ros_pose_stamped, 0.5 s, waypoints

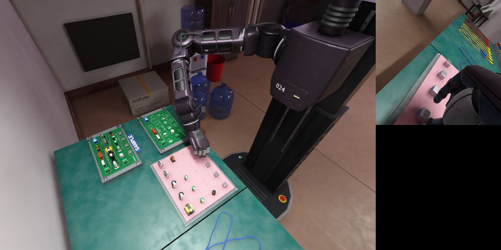R 398 -93 37, 0 1 -100, 1 100 1, 14, tips 12 21 105, 13 58 106, 6 37 62, -8 33 55, -18 33 50. Base. Camera 682 225 640, -39 -57 -73, -83 56 1
pose: {position: {x: 0.3983, y: -0.0926, z: 0.0374}, orientation: {x: -0.006, y: -1.000, z: -0.003, w: 0.001}}
gripper: {position: 0.0138}
thumb: {thumb_x: 0.0123, thumb_y: 0.0209, thumb_z: 0.1046}
index: {index_x: 0.0129, index_y: 0.0581, index_z: 0.1058}
middle: {middle_x: 0.0057, middle_y: 0.0366, middle_z: 0.0620}
ring: {ring_x: -0.0080, ring_y: 0.0335, ring_z: 0.0550}
little: {little_x: -0.0183, little_y: 0.0331, little_z: 0.0495}
base: {forward: 0.0000, left: 0.0000, turn_left: 0.000}

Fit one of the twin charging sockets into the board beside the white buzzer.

pose: {position: {x: 0.3983, y: -0.0923, z: 0.0156}, orientation: {x: -0.006, y: -1.000, z: -0.003, w: 0.001}}
gripper: {position: 0.0021}
thumb: {thumb_x: 0.0123, thumb_y: 0.0289, thumb_z: 0.1046}
index: {index_x: 0.0129, index_y: 0.0466, index_z: 0.1060}
middle: {middle_x: 0.0057, middle_y: 0.0364, middle_z: 0.0619}
little: {little_x: -0.0182, little_y: 0.0331, little_z: 0.0495}
base: {forward: -0.0001, left: 0.0001, turn_left: 0.000}
